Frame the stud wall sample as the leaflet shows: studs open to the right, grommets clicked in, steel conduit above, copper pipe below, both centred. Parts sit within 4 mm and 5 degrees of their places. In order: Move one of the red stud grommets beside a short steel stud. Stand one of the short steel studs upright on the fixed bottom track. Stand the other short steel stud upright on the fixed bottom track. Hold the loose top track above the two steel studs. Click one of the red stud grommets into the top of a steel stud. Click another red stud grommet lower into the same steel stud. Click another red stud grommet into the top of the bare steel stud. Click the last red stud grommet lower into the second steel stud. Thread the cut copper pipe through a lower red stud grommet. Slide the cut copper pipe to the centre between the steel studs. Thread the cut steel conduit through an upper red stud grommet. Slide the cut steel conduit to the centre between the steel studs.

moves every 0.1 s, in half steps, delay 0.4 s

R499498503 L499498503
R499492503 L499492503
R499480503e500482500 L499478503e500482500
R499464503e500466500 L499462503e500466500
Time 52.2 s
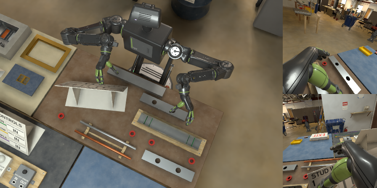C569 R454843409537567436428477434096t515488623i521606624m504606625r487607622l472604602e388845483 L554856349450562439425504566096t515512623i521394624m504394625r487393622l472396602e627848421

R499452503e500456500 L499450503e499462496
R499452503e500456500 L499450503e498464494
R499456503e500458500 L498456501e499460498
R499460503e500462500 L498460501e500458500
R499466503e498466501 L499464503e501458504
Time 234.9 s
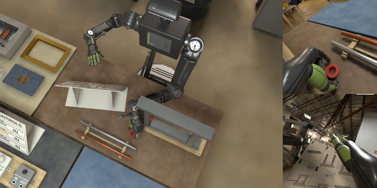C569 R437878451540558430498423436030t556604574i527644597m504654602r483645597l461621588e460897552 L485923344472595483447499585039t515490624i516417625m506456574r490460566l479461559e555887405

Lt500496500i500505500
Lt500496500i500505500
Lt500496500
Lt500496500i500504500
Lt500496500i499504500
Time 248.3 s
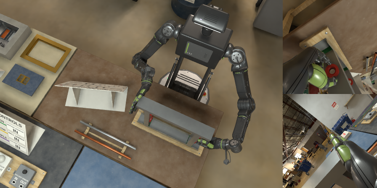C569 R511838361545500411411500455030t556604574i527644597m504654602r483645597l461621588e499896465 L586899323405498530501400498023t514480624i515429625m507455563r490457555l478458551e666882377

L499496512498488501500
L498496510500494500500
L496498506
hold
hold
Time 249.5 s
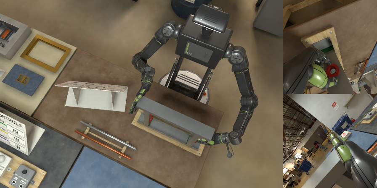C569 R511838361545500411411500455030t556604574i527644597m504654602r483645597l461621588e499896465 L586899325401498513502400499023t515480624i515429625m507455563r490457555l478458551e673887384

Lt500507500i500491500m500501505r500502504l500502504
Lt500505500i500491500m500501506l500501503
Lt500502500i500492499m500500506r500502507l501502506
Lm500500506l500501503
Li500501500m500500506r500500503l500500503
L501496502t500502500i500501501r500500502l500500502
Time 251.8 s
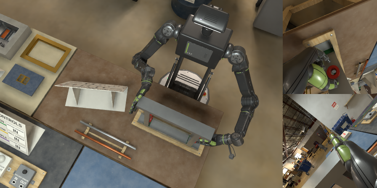C569 R511838361545500411411500455030t556604574i527644597m504654602r483645597l461621588e499896465 L589899323401498513502400498033t515486624i515420626m507456574r490460566l479461560e674886384

Lt500496500i500507500
Lt500496500i500507500
Lt500496500i500507500
Lt500495500i500507500
Lt500495500i500507500
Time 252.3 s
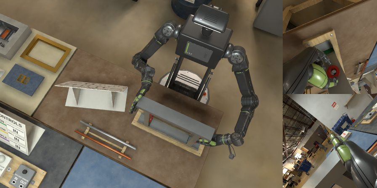C569 R511838361545500411411500455030t556604574i527644597m504654602r483645597l461621588e499896465 L589899323401498513502400498024t515481624i515427626m507456574r490460566l479461560e674886384

Lt500495500i501507500
Lt500495500i501507500
Lt500495500i501507500
Lt500495500i501507499
Lt499495500
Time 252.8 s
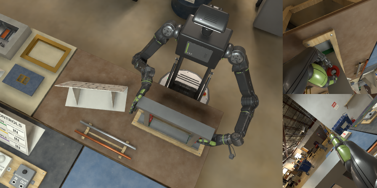C569 R511838361545500411411500455030t556604574i527644597m504654602r483645597l461621588e499896465 L589899323401498513502400498012t515474625i516438626m507456574r490460566l479461560e674886384

Lt499495500
Lt500494500
Lt500494500
Lt500494500
Lt500496499
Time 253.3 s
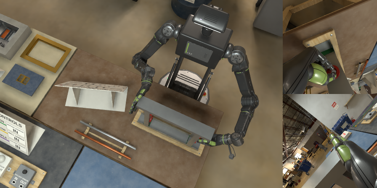C569 R511838361545500411411500455030t556604574i527644597m504654602r483645597l461621588e499896465 L589899323401498513502400498000t515466625i517449625m507456574r490460566l479461560e674886384

L496498504t501488496i501512496m500500499r500500499l500500499
R501498502 L488498508t503474488i504526487m500500497r500500497l500500498
R503498501 L486498512t503481492i504520491l501500497
L485498510t502490496i502510496m500500497r500500497l501499497
L487498509t501498499i500503499m500500497r500500497
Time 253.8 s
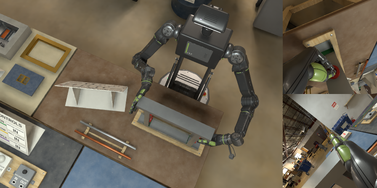C569 R511838361545500411411500455030t556604574i527644597m504654602r483645597l461621588e499896465 L589899323401498513502400498000t515460625i517448626m507456574r490460566l479461560e674886384

R504498503 L483496511t503482492i504518492m500500497r500500497l500500498
L478496513t505467483i507532481m500500497r500500497l500500498
R503500501 L474496515t506459475i509539472m500500497r500500497l500500498
R503500501 L471496519i509539472m500500497l500499498
L470496520t507460475m500500497r500499498l500499498
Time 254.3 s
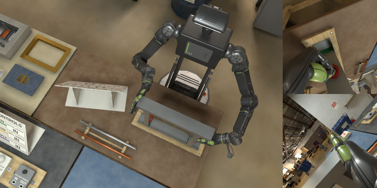C569 R511838361545500411411500455030t556604574i527644597m504654602r483645597l461621588e499896465 L587900324401498512501400499000t515459624i517450625m507456570r490460562l479460556e673887384

R503498501 L469496518m500500497l500499498
L469496518i509539472m500499498r500499498
R504500500 Lm500499498r499499499
Lr499499499l500499499
R503500501 L471496517r499499499
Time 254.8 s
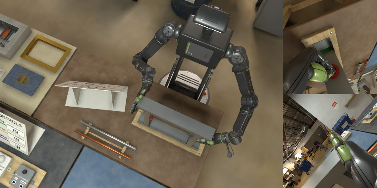C569 R512838361546500411411500454030t556604574i527644597m504654602r483645597l461621588e499896465 L586900325401499511501400499000t515458623i517451625m507456565r491460559l479460553e673887384

L474496515r500499499
R501498502 L481496512r500498499
R499498503 L488496508
L497496504
R499498503 L506496499
R499498503501502502500 L515494499
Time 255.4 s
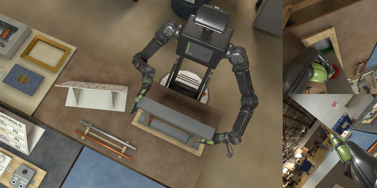C569 R511838361546500411411500454030t556604574i527644597m504654602r483645597l461621588e499896466 L586900325401499512501400498000t515458623i517451625m507455563r490458556l478458551e673887384

L526492503t507461476
L530490516
L530486528
L522486527t511477486i504518486
Lt511479487i504516487
